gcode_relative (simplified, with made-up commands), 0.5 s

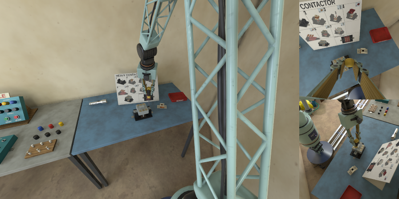R 738 -60 247, 24 -12 -96, -51 -86 -2, 32. Base. Head -20 38. Camera 61 180 725, 74 -27 -61, -34 -94 0

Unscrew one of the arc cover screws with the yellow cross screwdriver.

G91 G1 X4.0 Y2.0 Z0.0 A-0.2 B0.0 C-31.8 S0.0
